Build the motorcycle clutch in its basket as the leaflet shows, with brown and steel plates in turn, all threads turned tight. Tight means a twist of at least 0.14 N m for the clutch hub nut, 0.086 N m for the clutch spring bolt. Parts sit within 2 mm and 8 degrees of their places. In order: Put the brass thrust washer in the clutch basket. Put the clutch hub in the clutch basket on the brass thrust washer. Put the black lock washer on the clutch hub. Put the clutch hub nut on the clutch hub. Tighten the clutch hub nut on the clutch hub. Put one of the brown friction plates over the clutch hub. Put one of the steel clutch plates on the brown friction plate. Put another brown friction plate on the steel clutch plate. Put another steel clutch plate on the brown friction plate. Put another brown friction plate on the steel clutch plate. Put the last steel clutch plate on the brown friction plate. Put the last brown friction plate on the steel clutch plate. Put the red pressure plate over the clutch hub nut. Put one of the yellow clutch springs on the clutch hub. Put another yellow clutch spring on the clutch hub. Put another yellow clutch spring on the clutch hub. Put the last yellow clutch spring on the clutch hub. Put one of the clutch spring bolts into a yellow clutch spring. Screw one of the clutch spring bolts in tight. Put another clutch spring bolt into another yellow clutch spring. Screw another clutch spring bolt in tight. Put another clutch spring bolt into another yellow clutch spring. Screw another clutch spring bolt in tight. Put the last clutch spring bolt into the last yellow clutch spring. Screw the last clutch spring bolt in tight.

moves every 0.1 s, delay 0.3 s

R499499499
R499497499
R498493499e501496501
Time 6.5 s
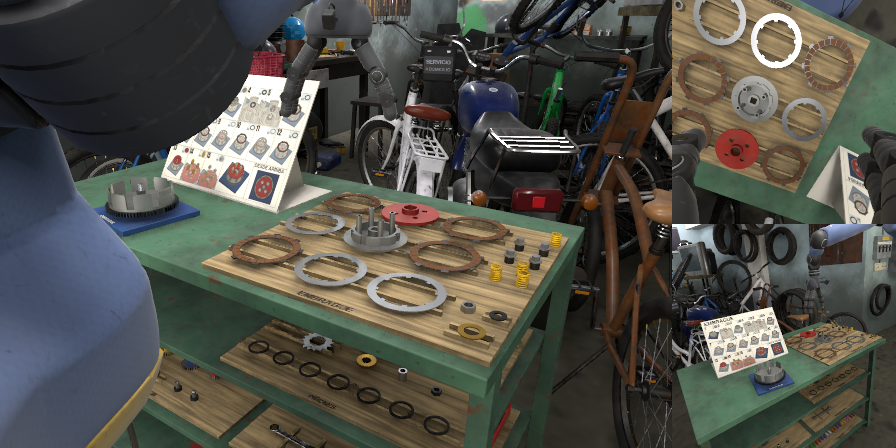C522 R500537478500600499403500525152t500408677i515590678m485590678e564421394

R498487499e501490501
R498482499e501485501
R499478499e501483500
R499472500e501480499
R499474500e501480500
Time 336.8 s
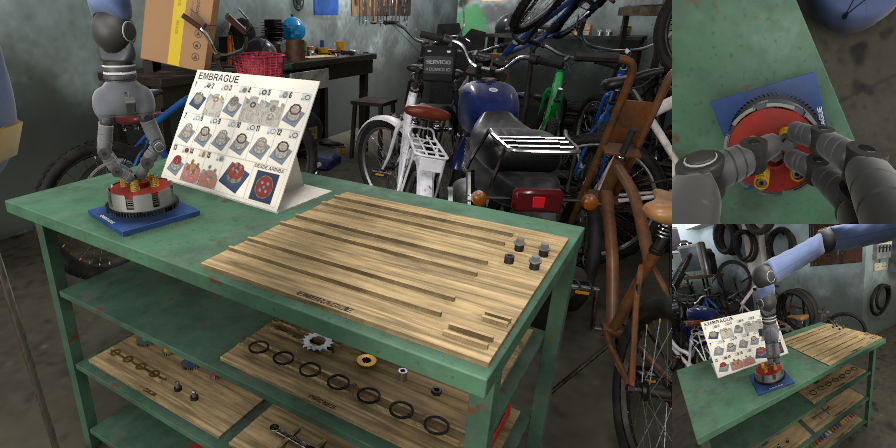C522 R398572504500600500406500465003t500486675i515512677m485511677e490451459

R499502496499551500500
R498502496499552500500e499520498
R498502496500552500500e499518498
R497502497500551500500e499516498
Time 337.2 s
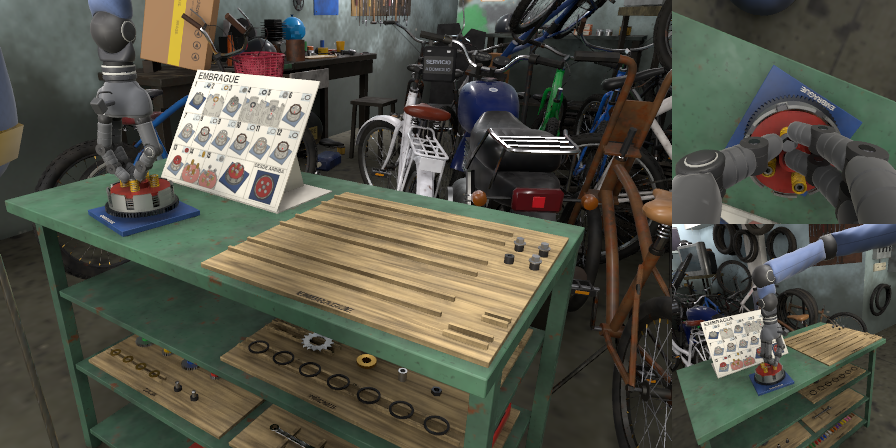C522 R398572503499600500407499537003t500487675i515513677m485512677e492458458

R498502497500551500500
R497502497499551500500
R497502498499550500500e496515499
R498502498500537500500
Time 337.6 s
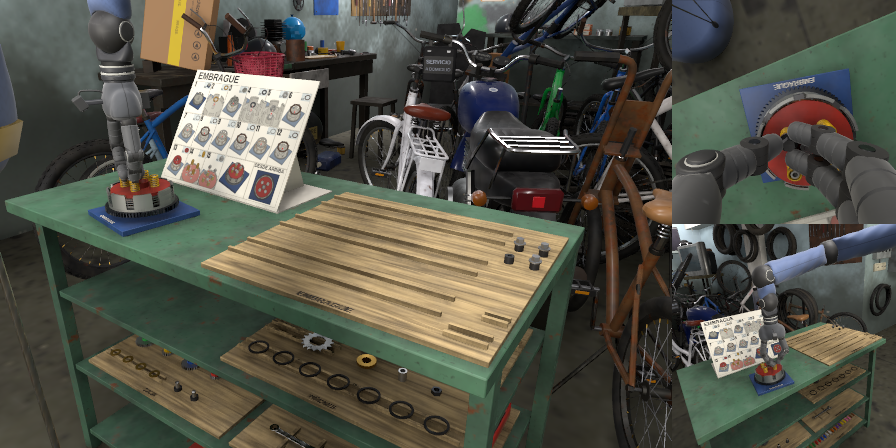C522 R398572502500600500457499590003t500487675i515513677m485512677e493465457

R499502498500518500500
hold
hold
hold
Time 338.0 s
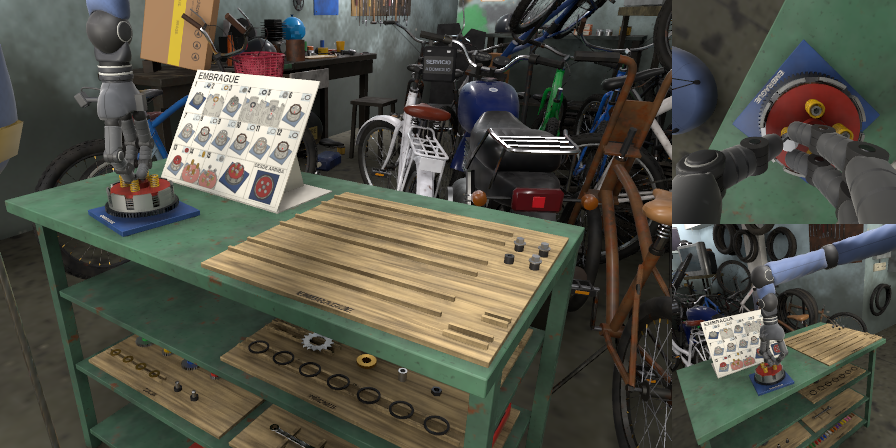C522 R397572502500600501515499599003t500488675i515513677m485512677e492470456

Rt500499500i500501500m500499500e498494502
Rt500494501i500504500m500504500
Rt500492502i500506501m500507501
Rt500493501i500507501m500507501
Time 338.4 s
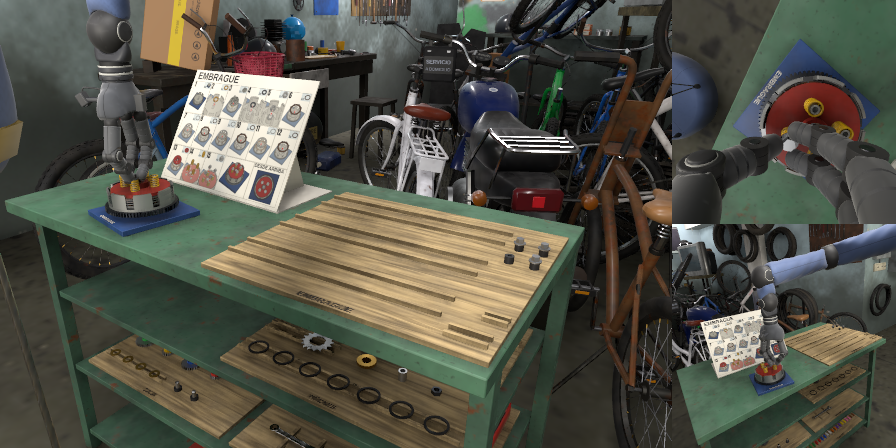C522 R397572502499600500517500599002t500488675i515513677m485512677e492470456

R499501499m500507501
R499499499i500505501e498498501
R499496499i500503501m500501500e498491502
R499494499500496500500m500499500
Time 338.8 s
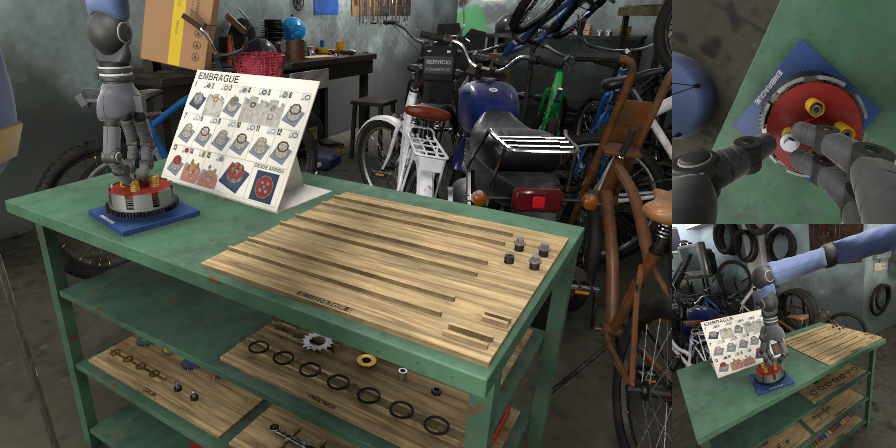C522 R397573502500600500517500599016t500480677i515518677m485518678e492468457

R500493500500481500500i500499500
R500495499500465499500i500498500
R500497500500454499500
R500498500500450500500
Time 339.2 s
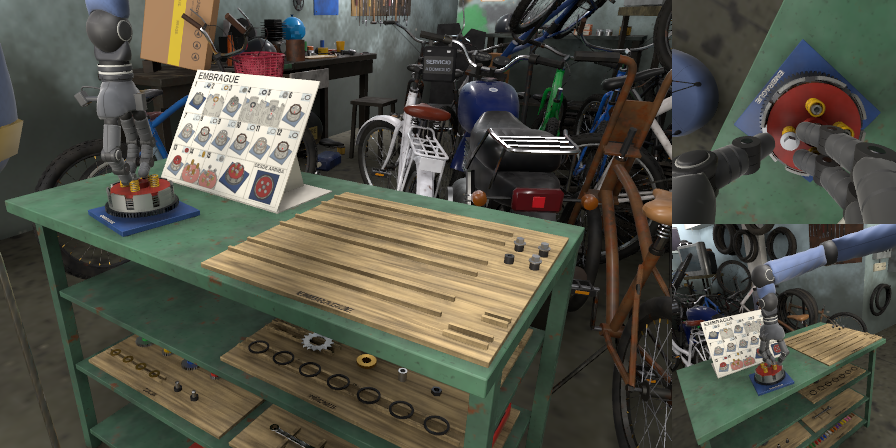C522 R397572502500600500512500599019t500479676i515522678m485520678e492465457

R501498501500449500500
R501499500500449500500
R499499500500449500500
R500498501500449499500e495482503
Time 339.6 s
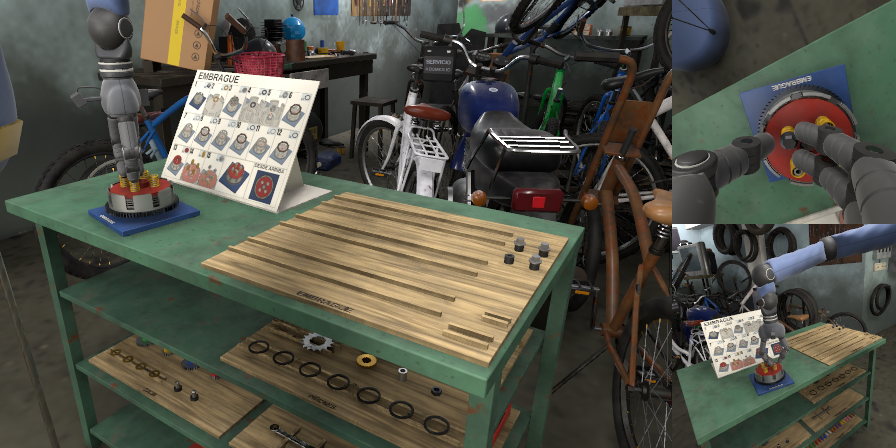C522 R398571502500600500448500585018t500479676i515520678m485520678e492461458

R499498501500449499500
R499499501500450500500
R499499501500450500500
R499499502500449500500e493482503
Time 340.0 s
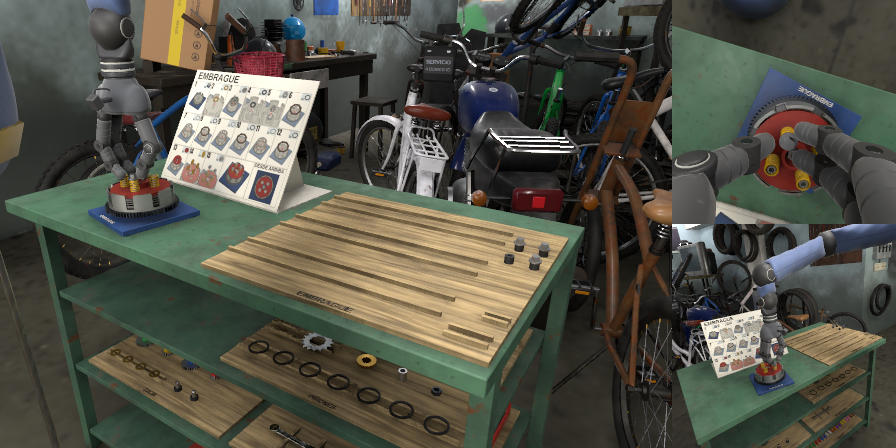C522 R398571503500600500404500528018t500479676i515520678m485520678e491454459

R499498501500449499500
R498498501500449500500
R497499500500449500500e491483502
R498499500500449500500
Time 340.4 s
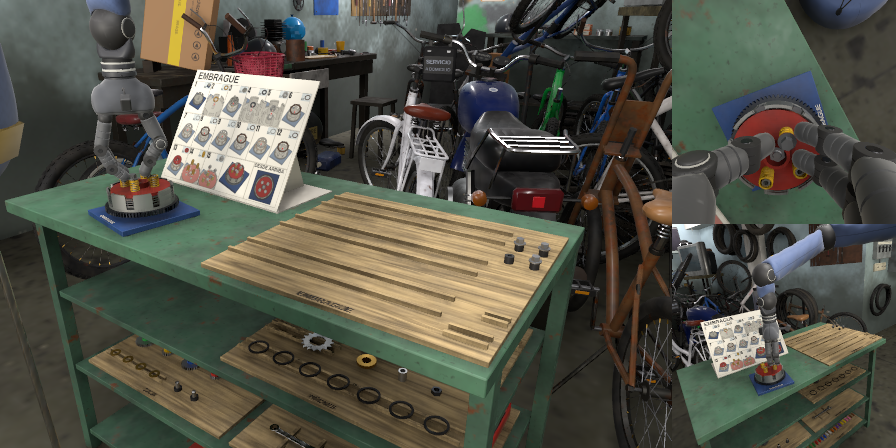C522 R398571503500600500410500456018t500479676i515520678m485520678e489447460

R498498500501448500500
R497499500500447500500e489478501
R497498500500447500500
R496498499500447500500
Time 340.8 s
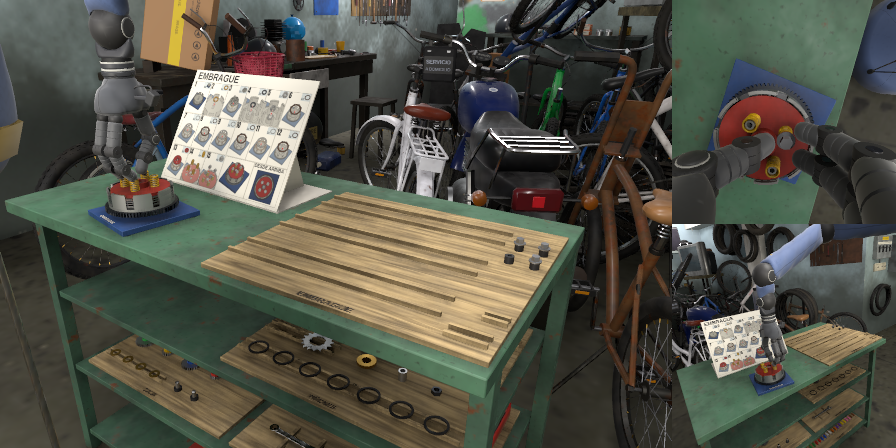C522 R398571504500600500464500407018t500479676i515520678m485520678e485439460

R497498498500447500500
R497499498501447500500e483479501
R498499498501447500500
R499499498500447499500
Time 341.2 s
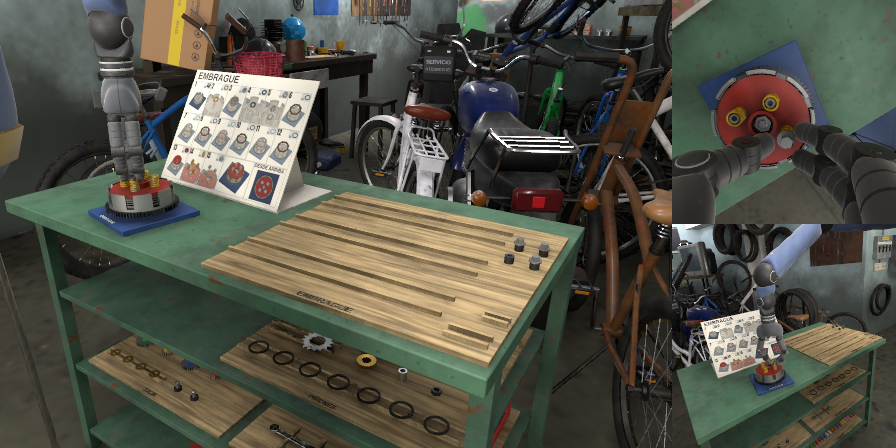C522 R397571504500600500539500408018t500479676i515520678m485520678e480429461

R499500498500447499500
R498501498500447500500e481481499
R499502498500447500500
R500503497500446500500
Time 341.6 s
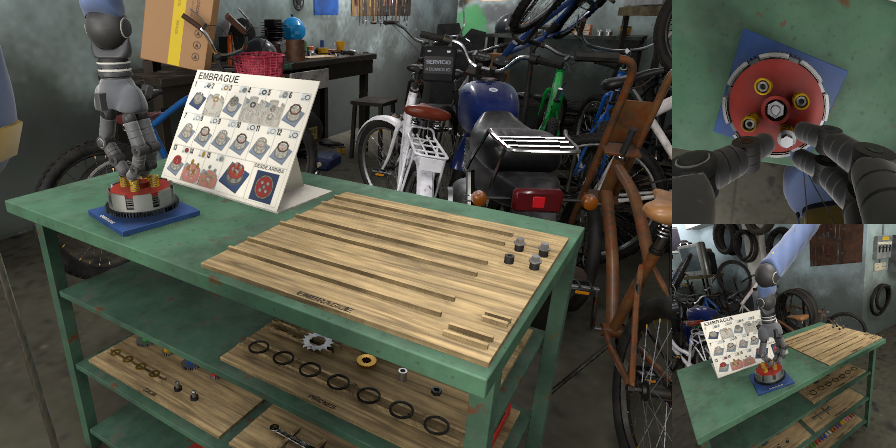C522 R396571503501600500593499462018t500479676i515520678m485520678e473419461

R500502497500452500500
R500501498500471500500
hold
hold
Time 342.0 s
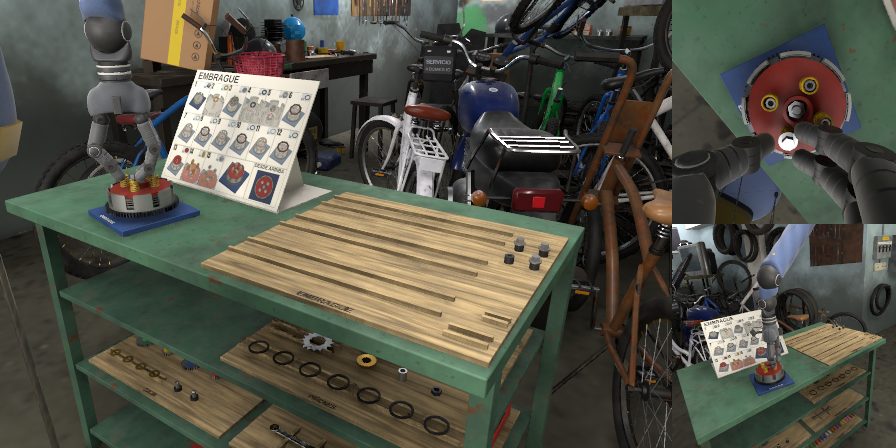C522 R396573503500600500593500538018t500479676i515520678m485520678e465411460

Rt500501500i500498500m500499500
Rt500504500i500494500m500495500
hold
Rt500504500i500499499m500495500
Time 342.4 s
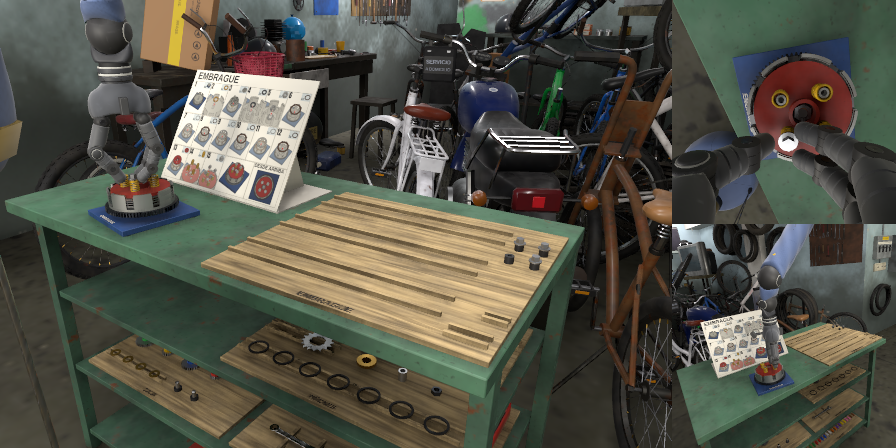C522 R396573502500600500585500552018t500479676i515520678m485520678e462408460

Rt500504500i500500499m500495500
Rt500504500m500495500
Rt500501500i500498500m500499500
Rt500502499i500495499m500498499
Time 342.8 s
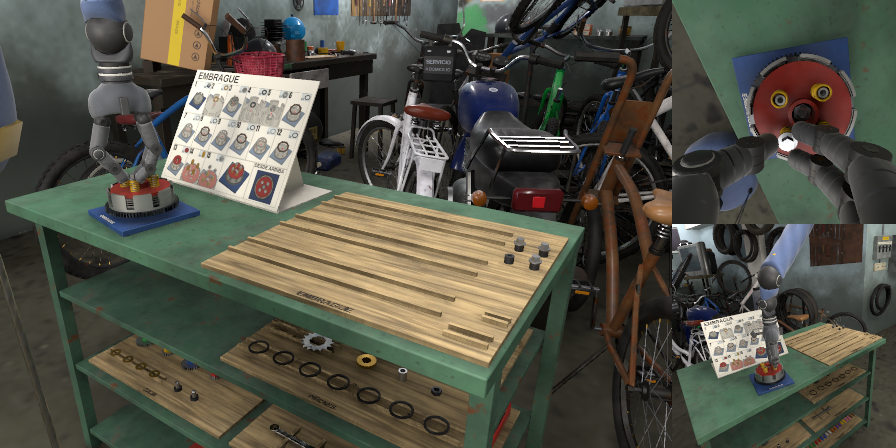C522 R397573502500600500585500552010t500483676i515517679m485515678e462408460

Rt500504498i500493498m500497498
R498499500500512500500i500494498e509512502
R498499501500530500500t500506498i500494498m500496499
R498500501500545500500t500504499
R499500501500552500500i500496499
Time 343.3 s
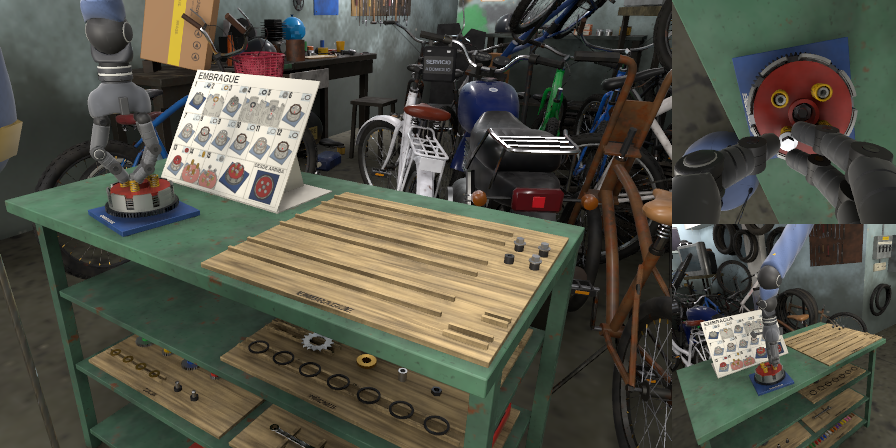C522 R396573502500600500586500551007t500485676i515517678m485512678e462408460

R499501501500555500500
R500501501500554500500t500503499
R500501501500554500500i500497499e514526502
R501501501500554500500
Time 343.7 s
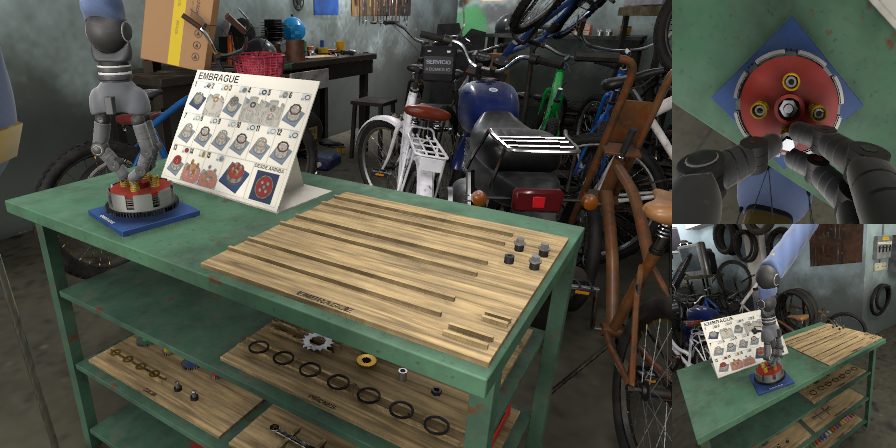C522 R396573503500600500599500489004t500487676i515514678m485511678e470417461

R501501500500554500500
R501501500500554500500
R501501499500554500500e510525500
R501501499500553500500
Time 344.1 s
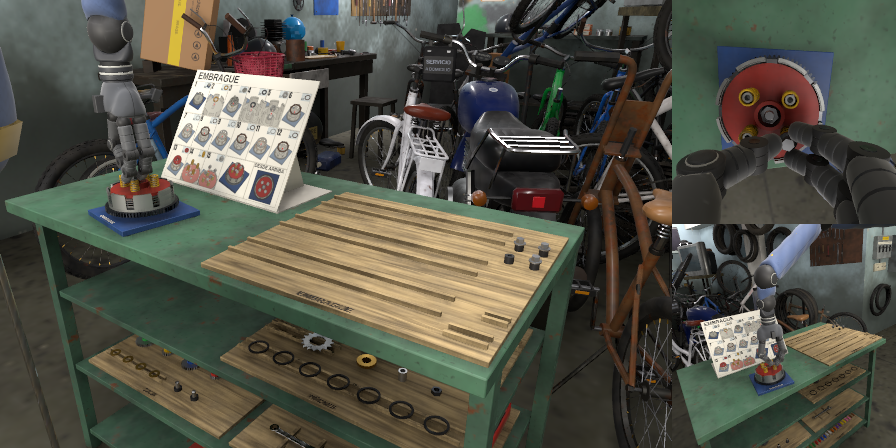C522 R396573504499600500563500422003t500487676i515514678m485511678e477427461

R501501499500553500500
R502501498500553500500
R502501497499552500500
R501502497499552500500e506522499
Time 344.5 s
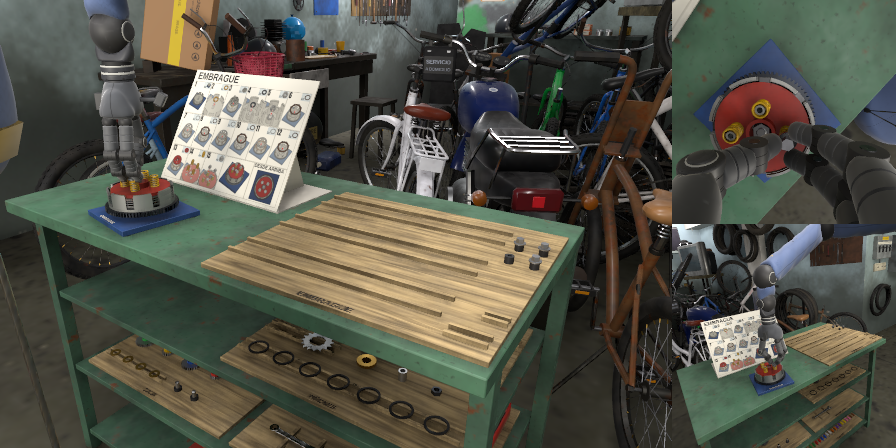C522 R397572504499600500491500400003t500486676i515513677m485511678e484436461

R501502497499552499500
R500502496500551499500
R500502496500551500500
R500502496500551500500e504522498
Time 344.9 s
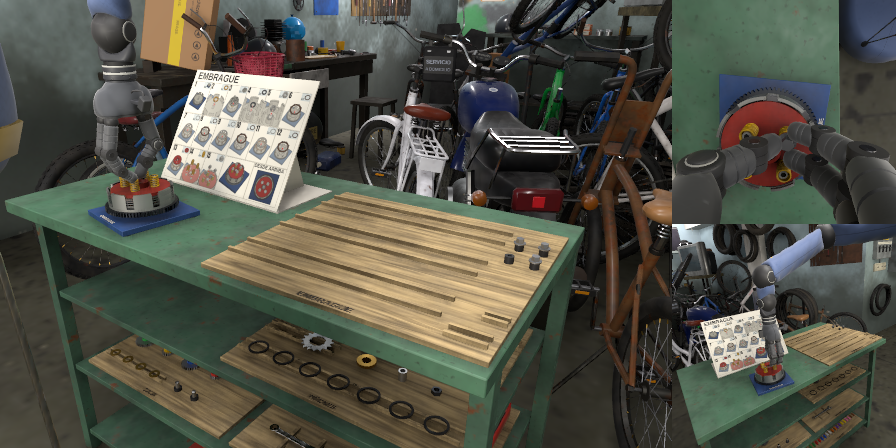C522 R398572504499600500425499434003t500486676i515513677m485510677e488446460

R500502496499552500500e503519498
R499502496500552500500e502520498
R498502496500551500500e501520498
R498502496499551500500e500519498
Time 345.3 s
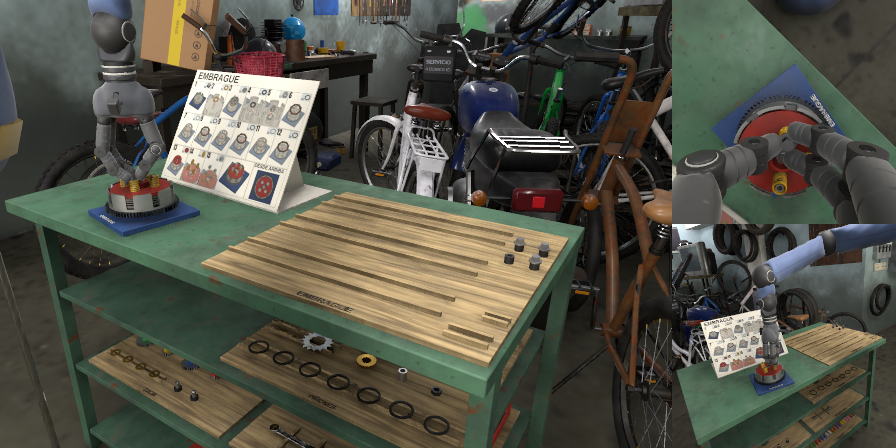C522 R398572503500600500400500501002t500487676i515512677m485510677e491454459

R498502496499551500500e500519498
R497502496500551500500e499519498
R497502497500551500500e499518498
R497502497499551500500
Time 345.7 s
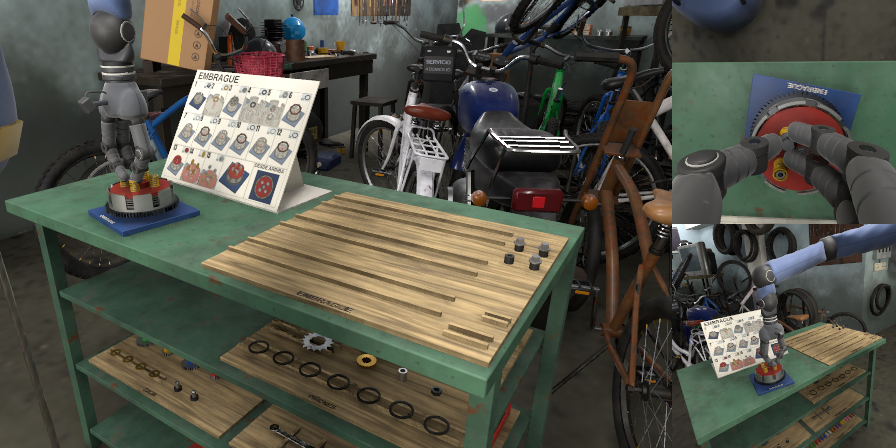C522 R398572503499600500427500569002t500487676i515513677m485511677e492461458

R497503498499551500500
R497502498500537500500
R498502498500517500500t500503499
hold
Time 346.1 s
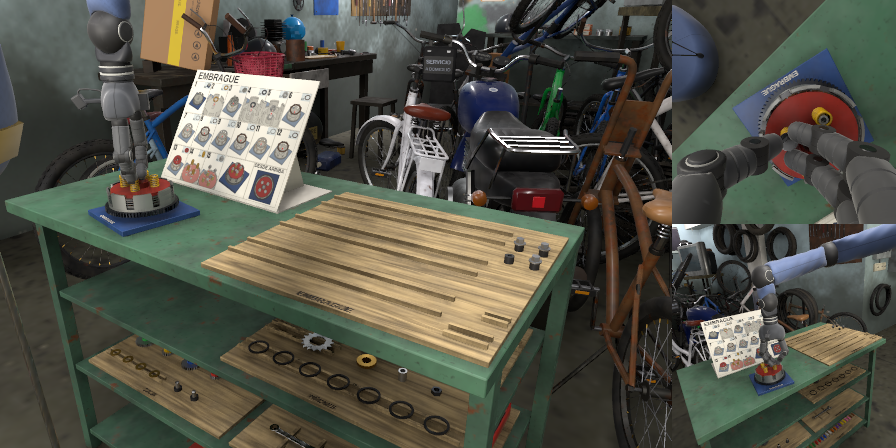C522 R397572502500600500492500600002t500487676i515513677m485511677e492467457

hold
Re498498501
Rt500499500i500501500m500501500e498493502
Rt500494501i500504501m500506501
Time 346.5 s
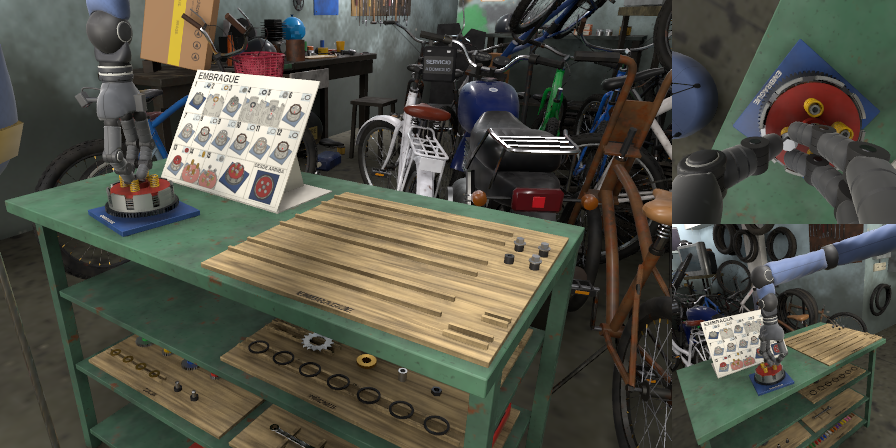C522 R397572502500600500516500599002t500488676i515513677m485511677e492470456

Rt500492501i500506501m500508501
Rt500492501i500506501m500509501
Rt500496500i500506501m500507501
Ri500504501m500505501
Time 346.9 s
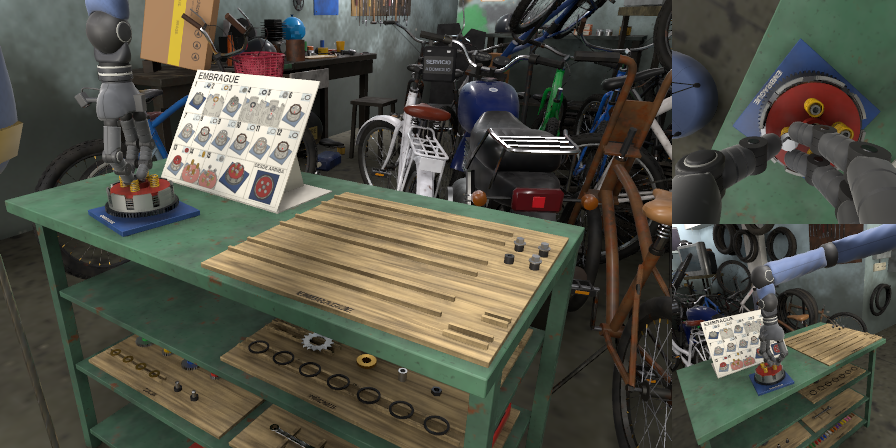C522 R397573502500600500516500599007t500484676i515514677m485513677e492468457

Rm500501500
R499498499i500499500m500499500e499496501
R499495499e499490502
R499493499500495500500e500493501
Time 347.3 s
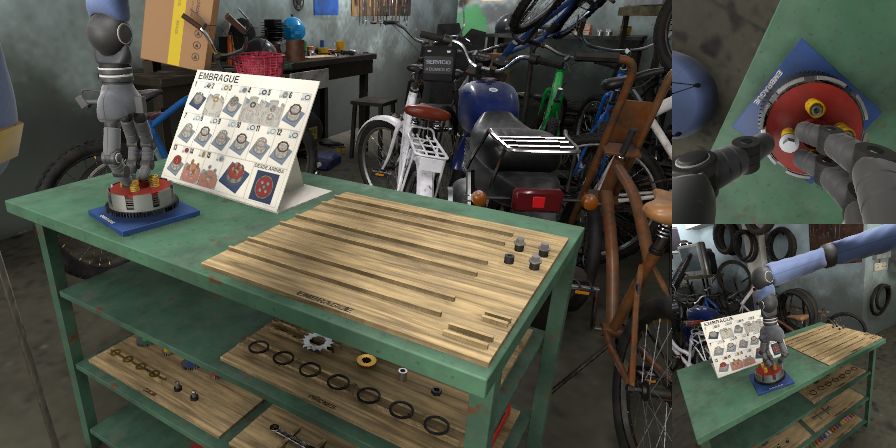C522 R397573502500600500516500599020t500479677i515521678m485521678e492468457

R500493499500479500500e501497500
R500496499500463500500e500493501
R500497500500454499500
R500498500500450499500
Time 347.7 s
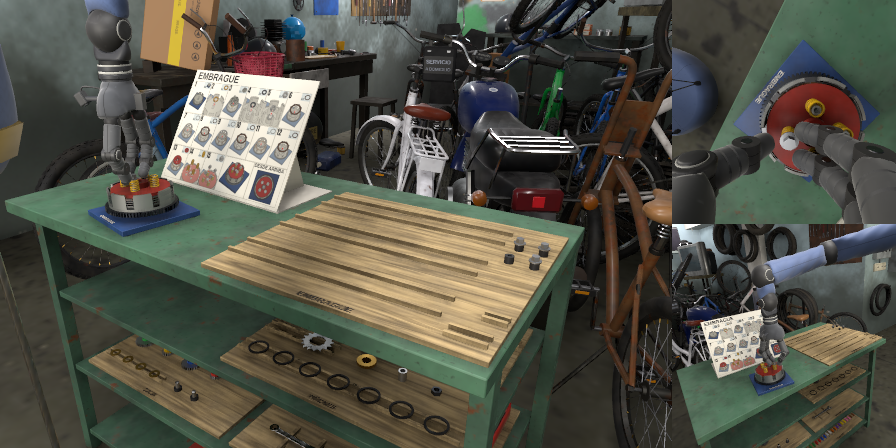C522 R397572502500600500510500599018t500479677i515520678m485520678e492465457

R500498501500449500500
R501499500500450500500e499485502
R500499500500450500500
R500498501500449500500
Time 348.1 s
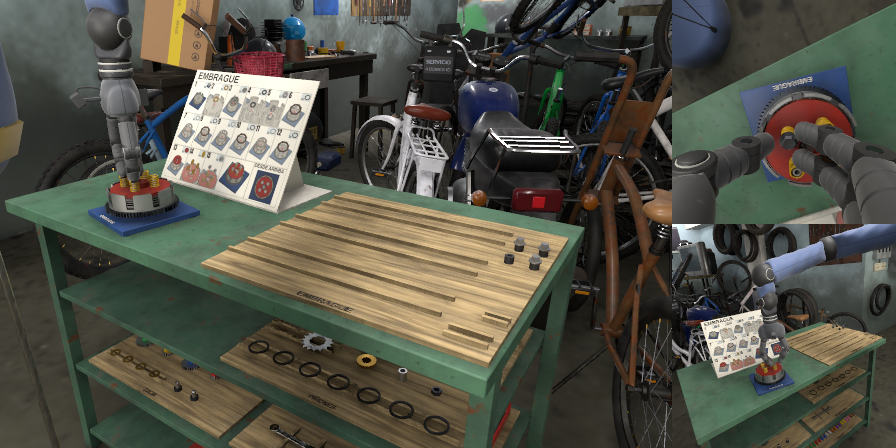C522 R398571502500600500446500584018t500479677i515520678m485520678e492461458

R499499501500449499500
R499499502500449500500e494483503
R499499501500450500500
R499498501500450500500
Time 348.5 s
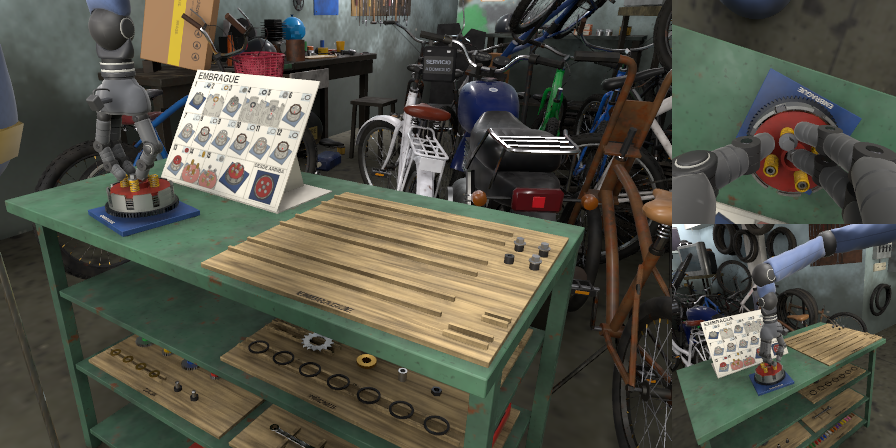C522 R398571503500600500403500526018t500479677i515520678m485520678e491454459

R498498501500449500500e493481503
R498499501500449499500
R497498501501449500500
R497500499500449500500
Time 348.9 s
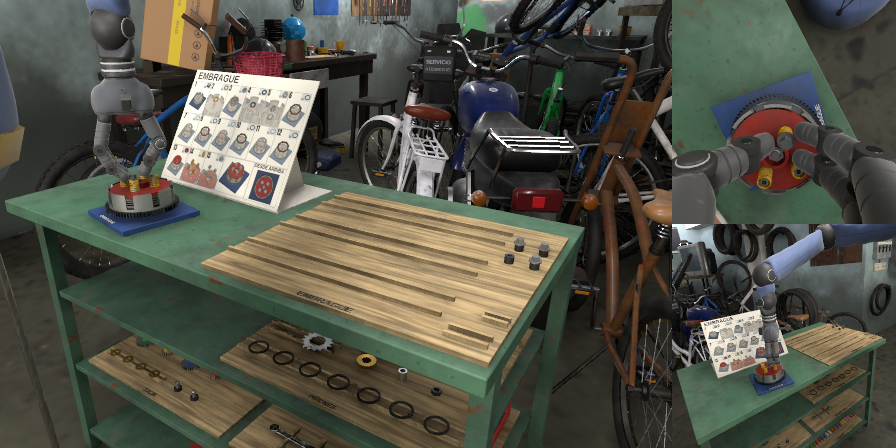C522 R398571503500600500411500455018t500479677i515520678m485520678e489447460

R499498500500448500500e491479501
R498499499500448500500
R497498500501447500500
R497497500501447500500e485478501
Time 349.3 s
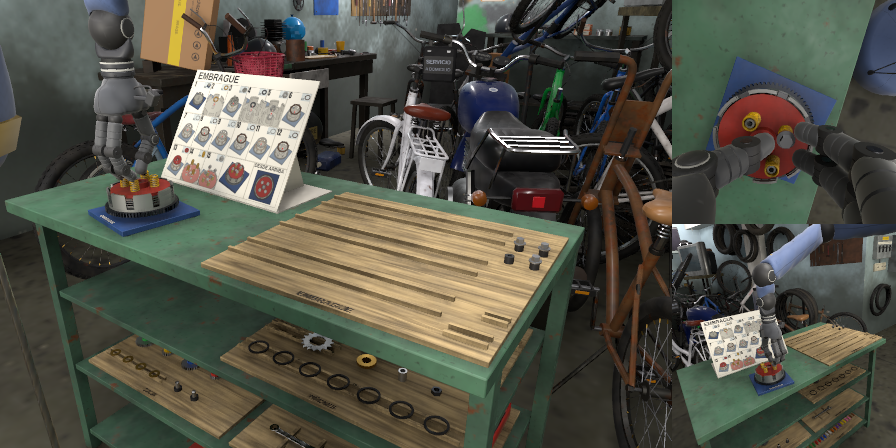C522 R397571504500600499466499406018t500479677i515520678m485520678e485438461

R497499498500447499500
R497498498500447500500
R497499498500447500500
R498499498500447500500e482480500
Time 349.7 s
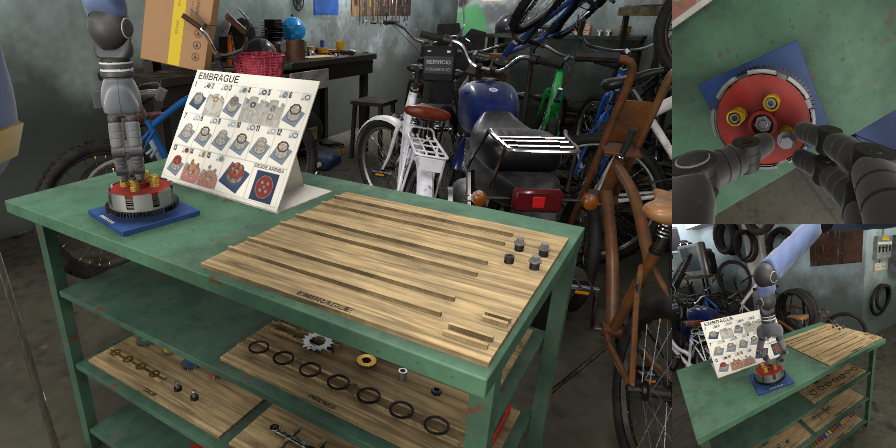C522 R397571504500600500541500409018t500479677i515520678m485520678e480429461

R498500498500446500500
R499501498500446500500
R499503497500445500500e479480498
R500503497500445500500
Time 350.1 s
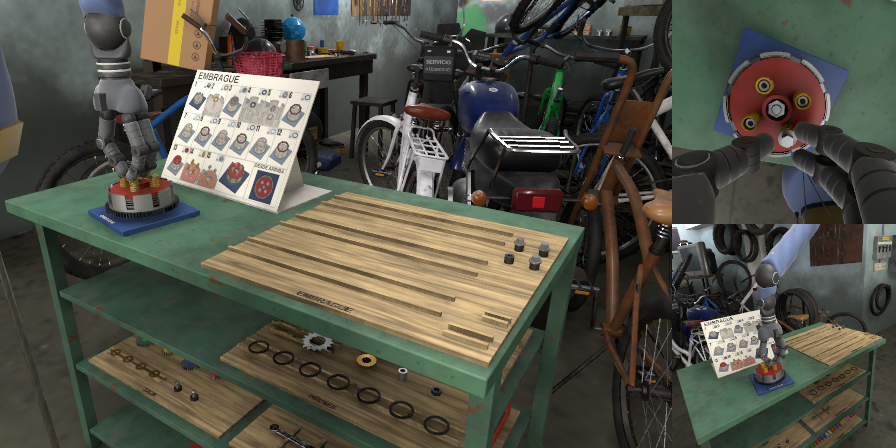C522 R396571503500600500593500463018t500479677i515520678m485520678e473419461

R499502498501455500500
R499500499501476500500
hold
hold
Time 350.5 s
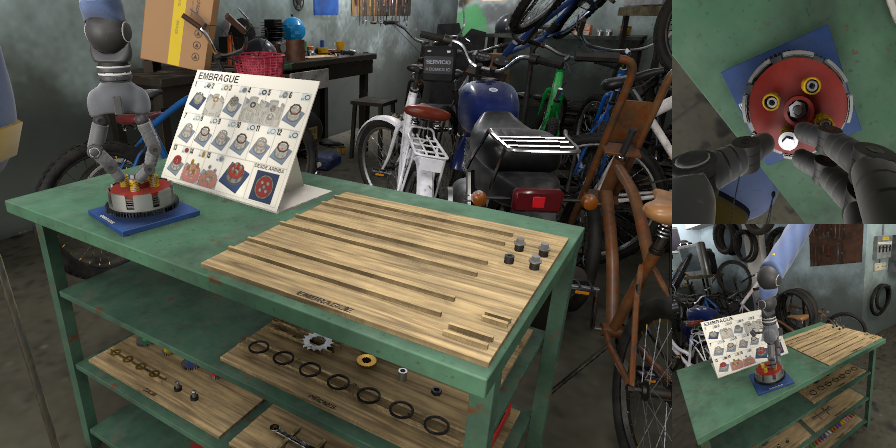C522 R396573503500600500592500540018t500479677i515520678m485520678e463410460

hold
R499499499500500500500t500505500i500495500m500494500
hold
Rt500505500i500494500m500494500
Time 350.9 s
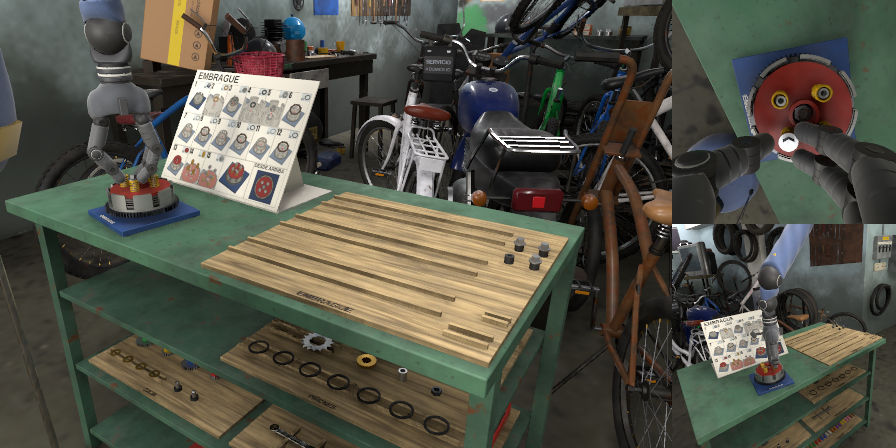C522 R396573502500600500586500551018t500479677i515520678m485520678e461408460

Rt500505500i500500499m500494499
Rt500505500m500494499
Rt500499500m500494499
Rt500499500m500494500
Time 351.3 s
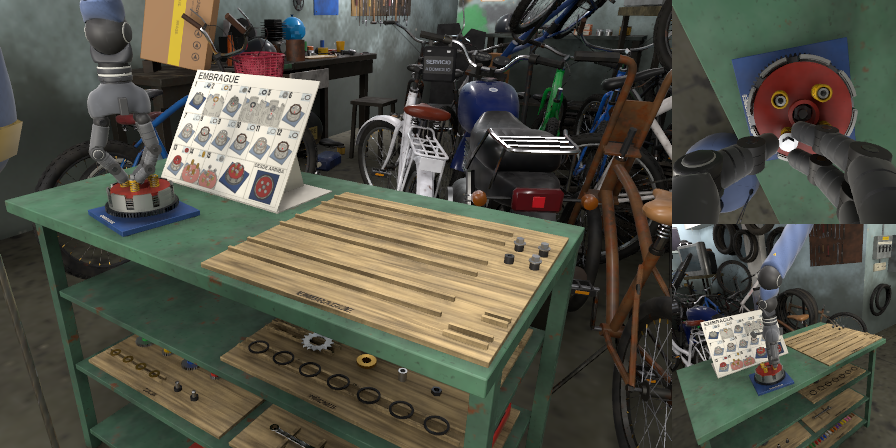C522 R396573503500600500586500551009t500484677i515517679m485515679e461408460

Rt500502499m500498499
Rt500506498i500498499m500497498
Rt500507497i500496499m500496497
R499499500500508500500t500506498m500495498e507510502
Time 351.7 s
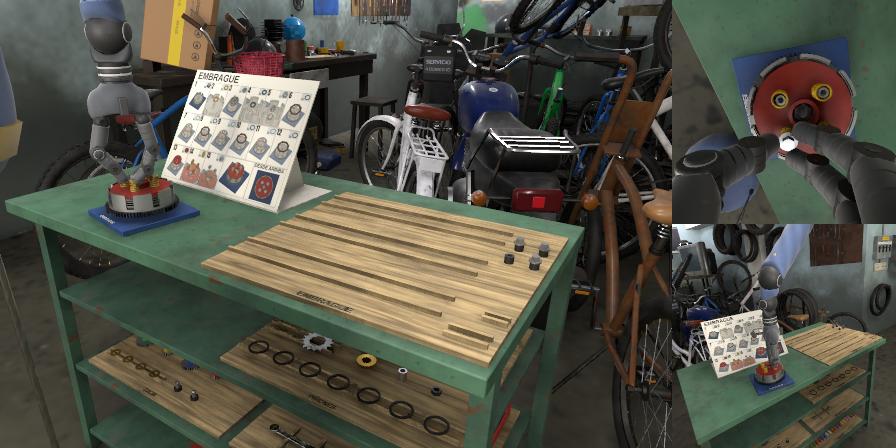C522 R396573502500600500586500551008t500484677i515518678m485512679e461407460

R499499501500525500500
R499500501500540500500
R499501501500550500500
R500501502500554500500
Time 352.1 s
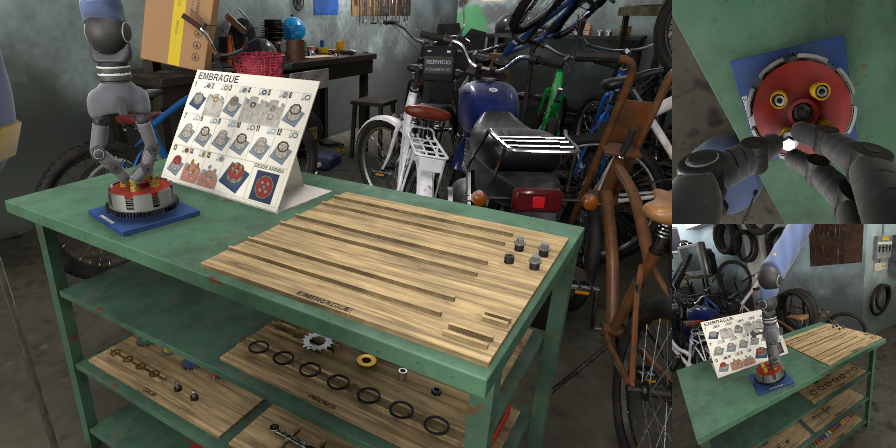C522 R396573502500600500590500544004t500487676i515516677m485511678e462408460

R500501501500555500500
R501502501500555500500
R501502501500554500500
R501501500500554500500e514527501
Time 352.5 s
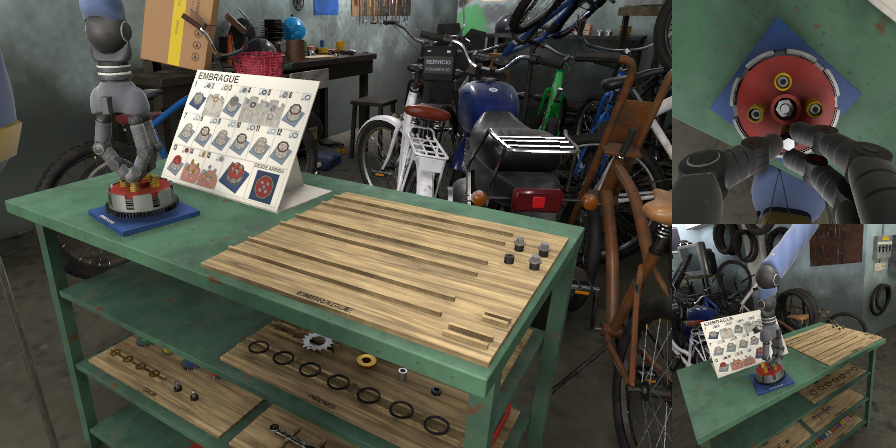C522 R396573503500600500597500474002t500488676i515515677m485510677e471418461

R502502500500554500500
R502502499500554500500
R502502499500553500500e512525499
R502502498500554500500
